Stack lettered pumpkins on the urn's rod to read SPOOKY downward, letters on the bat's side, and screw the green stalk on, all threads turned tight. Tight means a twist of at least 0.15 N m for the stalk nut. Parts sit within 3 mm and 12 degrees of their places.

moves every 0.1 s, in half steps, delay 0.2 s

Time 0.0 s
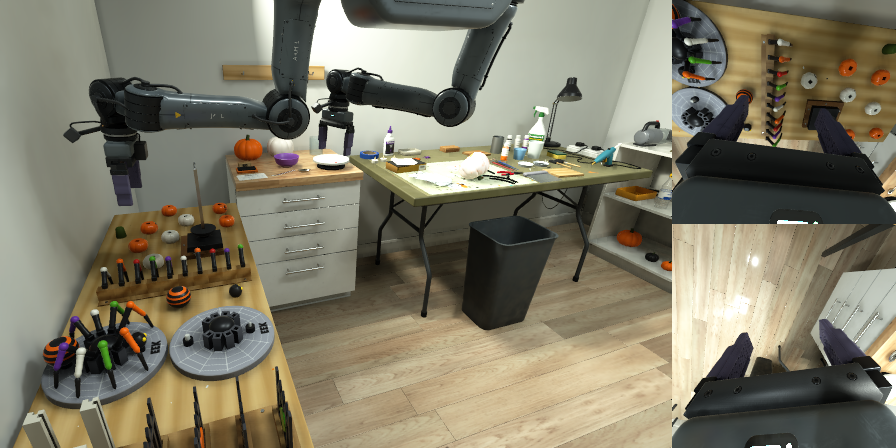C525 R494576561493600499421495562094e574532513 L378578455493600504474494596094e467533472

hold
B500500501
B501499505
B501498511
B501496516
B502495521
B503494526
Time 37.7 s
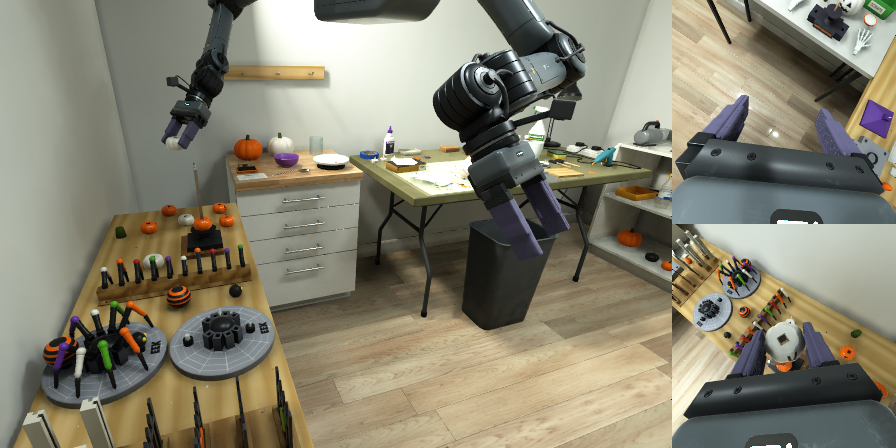C525 R387560507461569439417501555052e402467611 L565556361546577455429500429094e601505452

R536508501501564502500e485568418
R536510501501552502500e482558401
R532512503503546500500e471540366
R532514503503546500500e458508319
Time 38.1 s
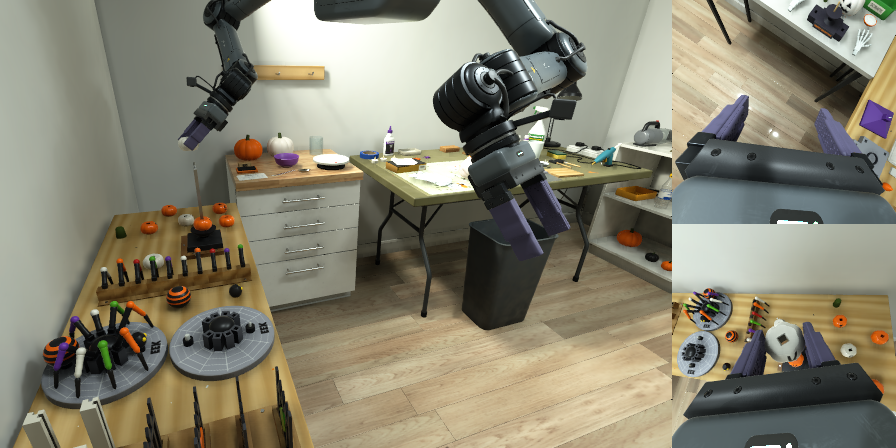C525 R394561507439569461448501585052e400477601 L565555360546577455430500429094e601505451

R531516504503544500500e466484307
R526512505502544503500e490486352
R529512505502542503500e510508414
R531512504501538502500e519526458
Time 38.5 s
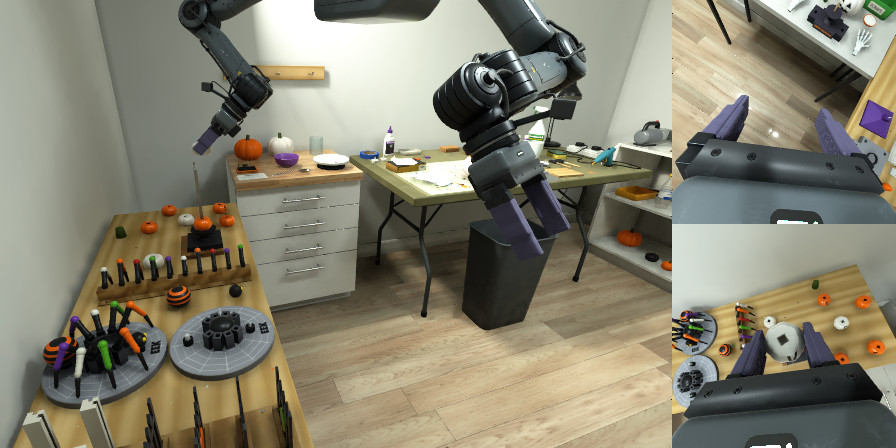C525 R402564508430570484479502598052e393480567 L565555360546576455430500429094e601505451

R524512502501530502500e517528479
R510504500e508516491
R500500500e502504499
Re500500503
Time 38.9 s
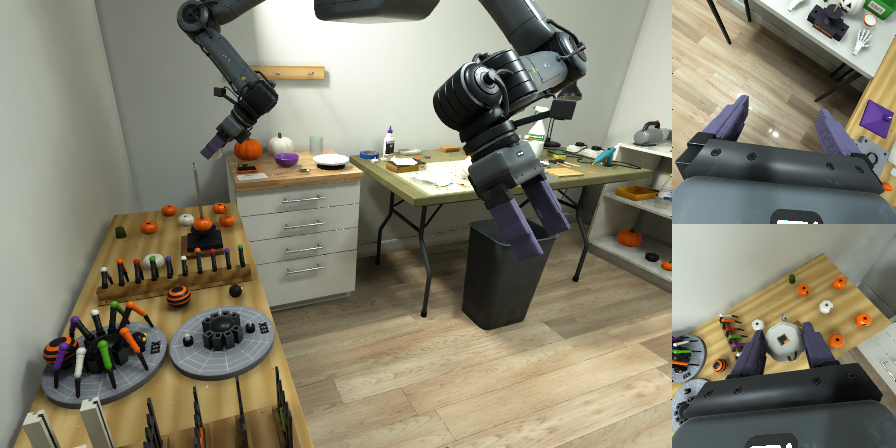C525 R408566509428569503505501600052e396484554 L565555360546577455429500429094e601504451

R499500498500500500500
R500500500
R488500501
R464498502500498500500e498504550
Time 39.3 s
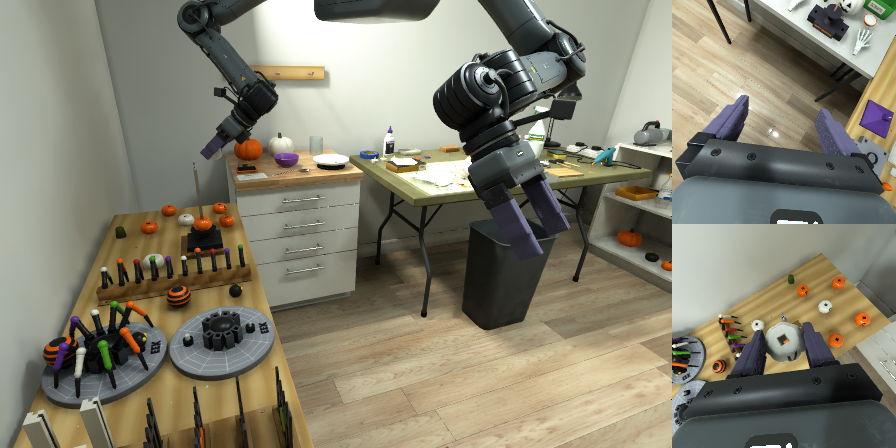C525 R407566509428569504505500600052e397484555 L565555360546577455429500429094e601505451

R447498503e501510577
R444498502500496500500e504512575
R456504501e507514552
R471512502e512516529
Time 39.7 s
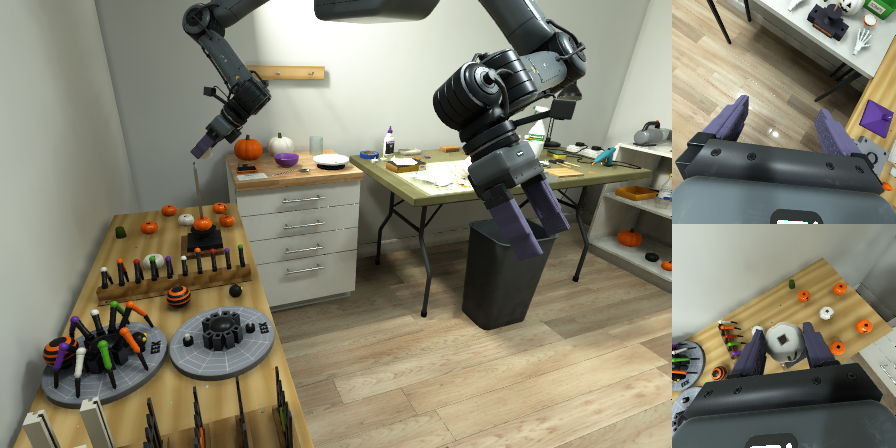C525 R398566510428569503504500600052e397486568 L565556361546577455429500429094e601505451

R486520501e514518512
R497524500
R502526499
R500524500
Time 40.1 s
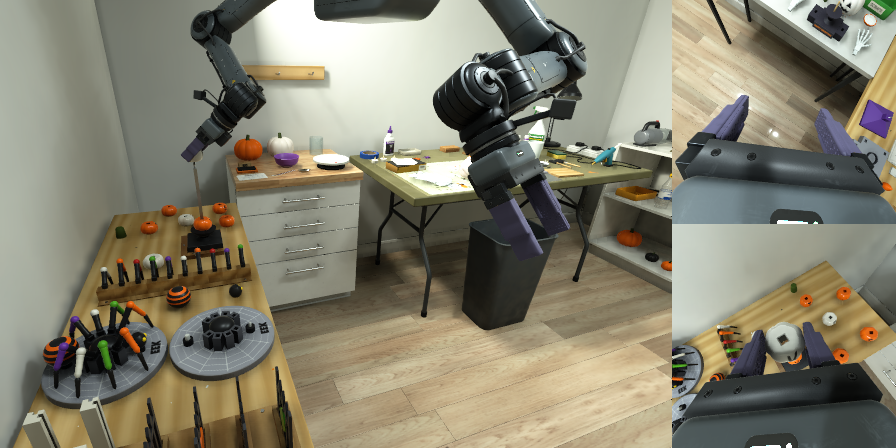C525 R393569510428569502504500600052e399489572 L565555360546577455429500429094e601504451

R503524500
R502522499
R500516500
hold
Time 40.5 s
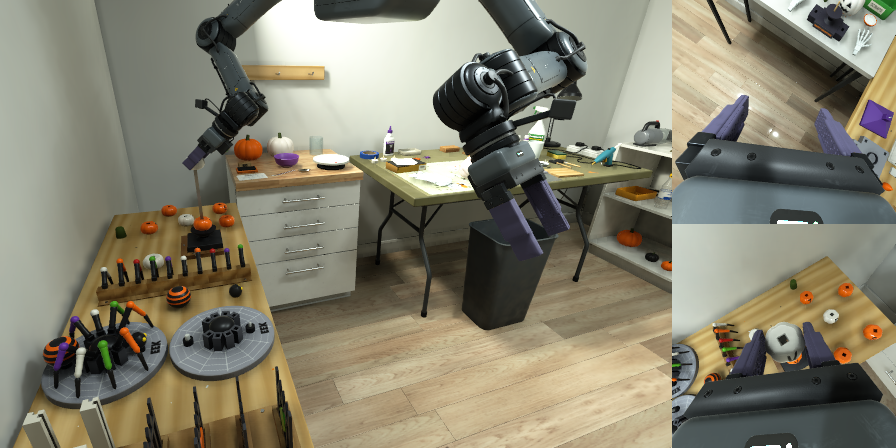C525 R394575510428569502503500600052e402493573 L565555361546577455429500429094e601504451

hold
hold
R500530500
R500562500
R502580499
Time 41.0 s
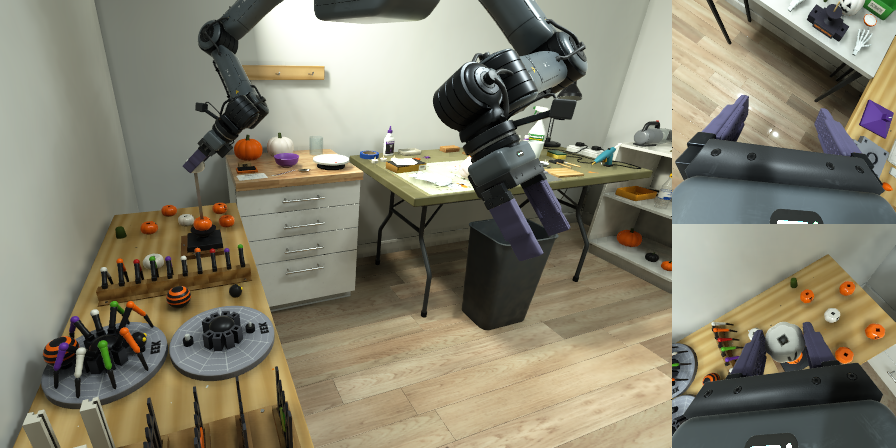C525 R394576510428569502503501600052e403495573 L565555360546577455429500429094e601504451

R500584500
R500588500
R500586500
R501576502
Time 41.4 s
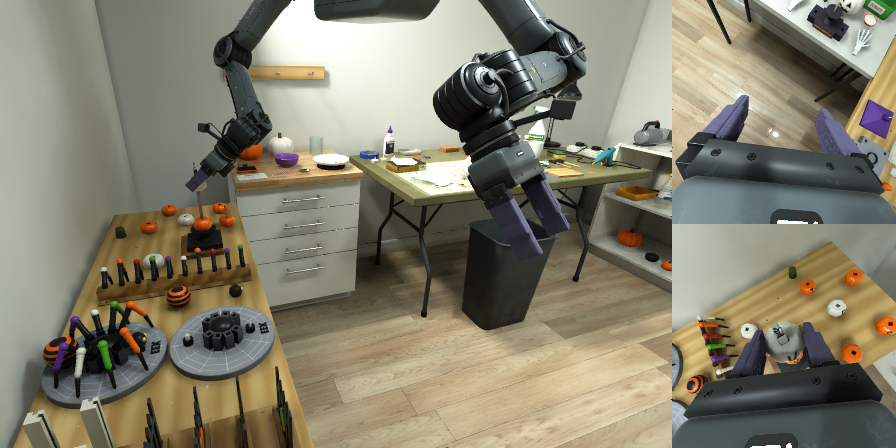C525 R393592510428569503504500600052e414506576 L565555360546577455429500429094e601504451

R501562502
R500544500
R500530500500500500522e524516495
R500514500
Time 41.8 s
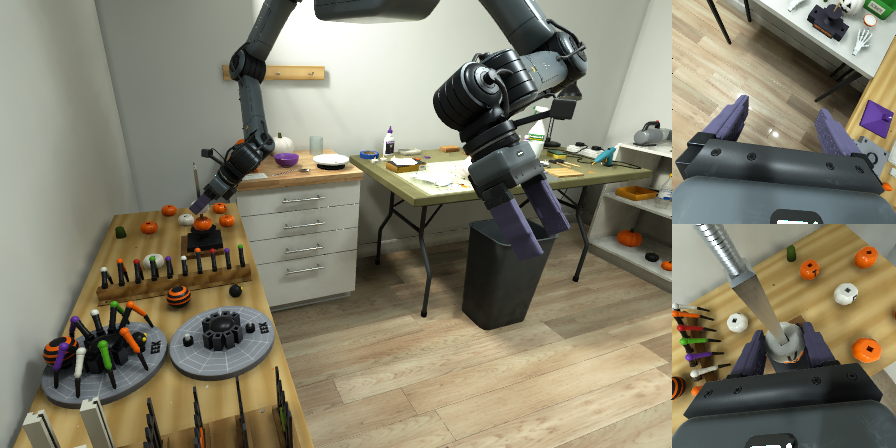C525 R394610510428569502503500600052e426515573 L565555360546577455429500429094e601504451

R500504500
hold
hold
hold
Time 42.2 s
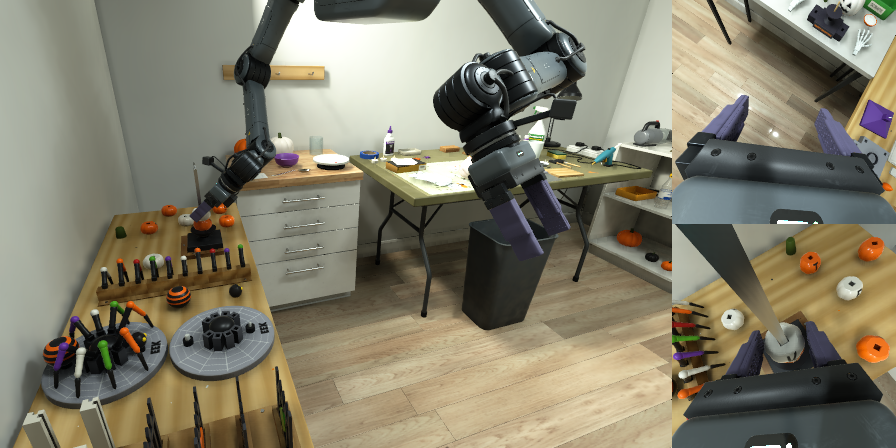C525 R393613510428569502503500600067e428517572 L565555360546577455429500429094e601505452

hold
hold
R524488499
R549476498
R559472498500498500500
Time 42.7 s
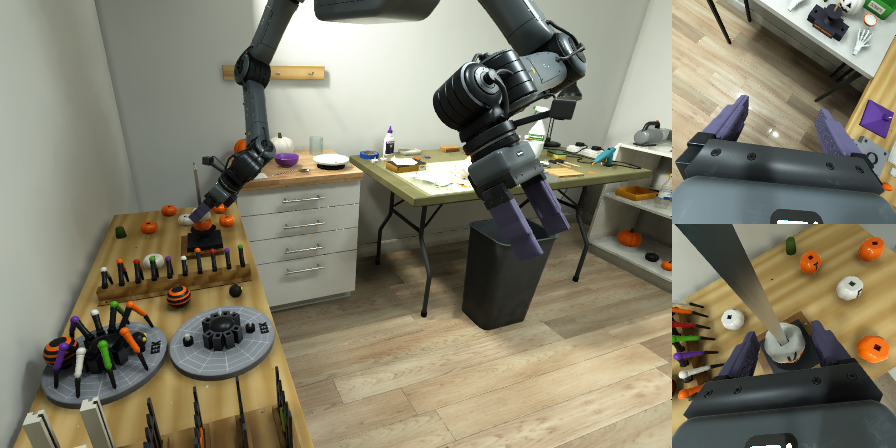C525 R395612510428569502503500600074e428516573 L565555360546577455429500429094e601505452

R555474503500494500500
R546482511500484497500
R531492521502472496500
R511504534502454496500
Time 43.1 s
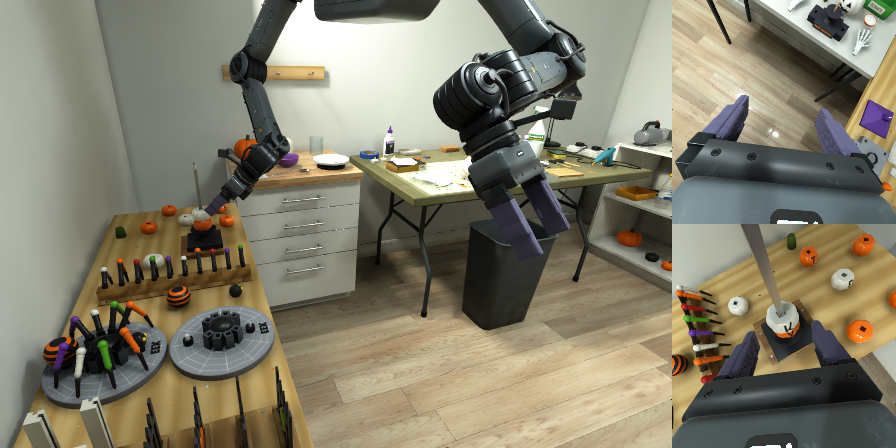C525 R407607510428570499499501600074e425515571 L565555360546577455430500429094e601505452

R497516542501438494500
R489522551502430493500
R486524554504428492500
R484526555504426492500
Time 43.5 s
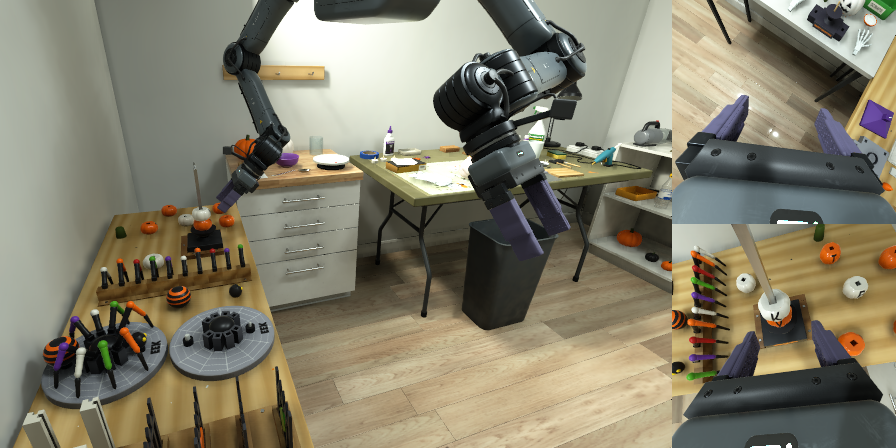C525 R409608518436572474462500592074e418508582 L565555361546577455429500429094e600505452

R484526558504426492500
R486526561505426494500e477452540
R487526562508426494500e483460531
R488526564509426496500e490470523
